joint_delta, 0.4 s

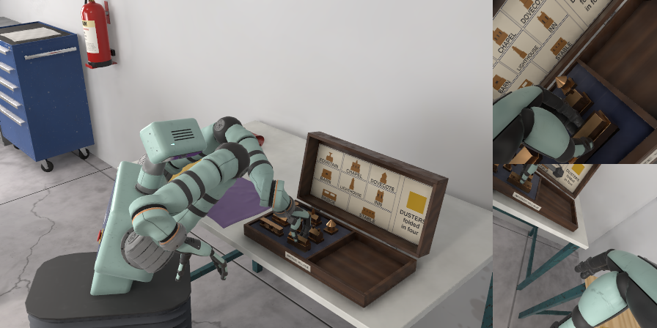R joints 152 21 64 139 6 140 -7, 258 -391 185, 0 0 -100, 100 0 0, 81, tips 13 -10 103, 18 89 104, 3 90 105. L joints 148 16 -106 77 132 -102 149, 554 -95 65, 0 0 -100, -84 -55 0, 13, tips 13 -25 104, 17 -51 105, 4 -51 105. Torso joints 89. Base. Camera 252 -1417 953, 10 90 -43, 99 -13 -3

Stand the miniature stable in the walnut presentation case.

L501505500507500501501487t501486496i500509496m500506497 B500500500
